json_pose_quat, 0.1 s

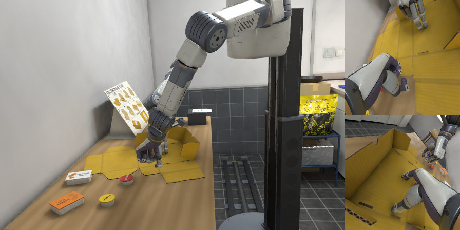R 475 -34 815, 1 1 -100, 2 100 1, 94, tips 16 -8 124, 24 101 126, 7 101 124, -10 41 65, -21 40 59. L 547 200 826, 0 10 -99, -48 87 9, 0, tips 17 -26 106, 20 -35 72, 6 -43 75, -10 -40 66, -21 -39 59. Base. Camera 633 1199 1275, -17 -96 -24, -98 19 -7
{"right": {"position": [0.475, -0.034, 0.815], "rotation": [0.006, 0.012, 1.000, 0.006], "gripper": 0.094, "thumb": [0.016, -0.008, 0.124], "index": [0.024, 0.101, 0.126], "middle": [0.007, 0.101, 0.124], "ring": [-0.010, 0.041, 0.065], "little": [-0.021, 0.040, 0.059]}, "left": {"position": [0.547, 0.200, 0.826], "rotation": [0.011, -0.248, 0.967, 0.050], "gripper": 0.000, "thumb": [0.017, -0.026, 0.106], "index": [0.020, -0.035, 0.072], "middle": [0.006, -0.043, 0.075], "ring": [-0.010, -0.040, 0.066], "little": [-0.021, -0.039, 0.059]}, "base": [0.000, 0.000, 0.000]}

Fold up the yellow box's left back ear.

{"right": {"position": [0.474, -0.038, 0.803], "rotation": [0.002, 0.011, 1.000, -0.001], "gripper": 0.092, "thumb": [0.015, -0.006, 0.124], "index": [0.024, 0.102, 0.125], "middle": [0.007, 0.101, 0.125]}, "left": {"position": [0.554, 0.198, 0.798], "rotation": [0.012, -0.250, 0.967, 0.050], "thumb": [0.017, -0.027, 0.106], "index": [0.020, -0.035, 0.073], "little": [-0.021, -0.039, 0.060]}}
